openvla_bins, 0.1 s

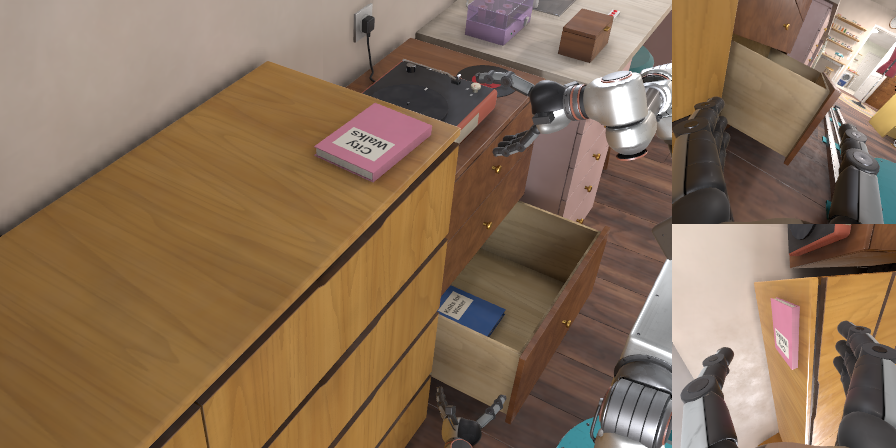R 292 -204 1468, -75 1 66, 37 84 40, 121, tips 0 -70 145, 23 68 147, 0 68 147, -23 68 147. L 329 429 1953, 32 -56 77, 90 -7 -43, 126, tips 0 76 145, 23 -74 147, 0 -74 147, -23 -74 147. Base. Camera 1796, 0 -76 -65

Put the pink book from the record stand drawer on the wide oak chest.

done
